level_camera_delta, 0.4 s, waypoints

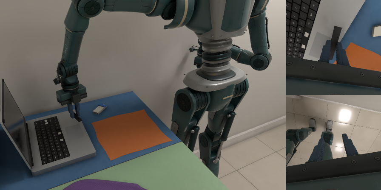R 338 594 1285, 0 100 0, 64 0 77, 44. L -288 573 845, -1 100 0, 77 1 64, 15. Base. Camera 1426, 0 49 87, 100 0 0

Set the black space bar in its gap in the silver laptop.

R500500500500500500500 L463509430499525500485 B500500500
